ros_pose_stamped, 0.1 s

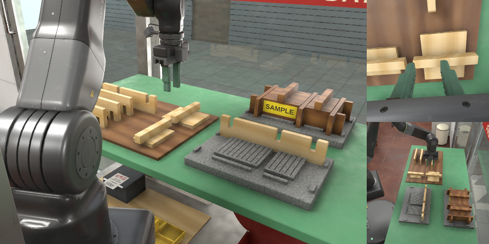R 582 -114 124, -1 -1 -100, 87 -49 0, 35. Base. Camera -330 -223 431, 90 7 -42, 8 -100 1
pose: {position: {x: 0.5820, y: -0.1142, z: 0.1237}, orientation: {x: 0.864, y: 0.503, z: -0.006, w: 0.001}}
gripper: {position: 0.0355}
base: {forward: 0.0000, left: 0.0000, turn_left: 0.000}

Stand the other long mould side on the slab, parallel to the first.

pose: {position: {x: 0.6117, y: -0.0703, z: 0.1239}, orientation: {x: 0.864, y: 0.503, z: -0.003, w: -0.001}}
base: {forward: -0.0001, left: 0.0000, turn_left: 0.000}
